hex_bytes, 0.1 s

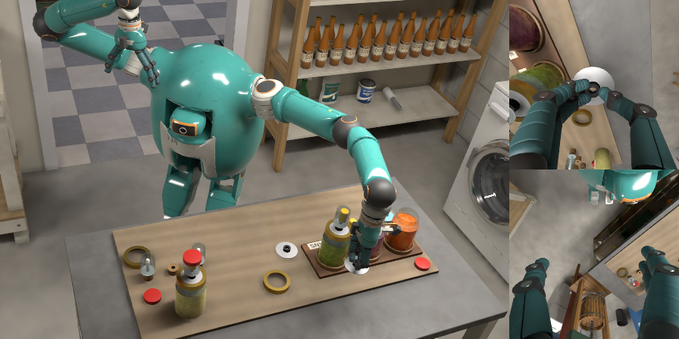R -262 861 1451, 0 100 0, 94 0 -34, 126, tips 0 -75 146, 12 74 147, -12 74 147. L 382 1098 1018, -1 100 0, 1 0 -100, 10, tips 0 15 145, 12 -14 146, -12 -11 146. Base. Camera 1259, 7 63 78, 99 -10 0

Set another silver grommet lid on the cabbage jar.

8008008008008008000008008008008008008008008008008A87237A87FC8027ECFFF800800800800800800800800800800800800
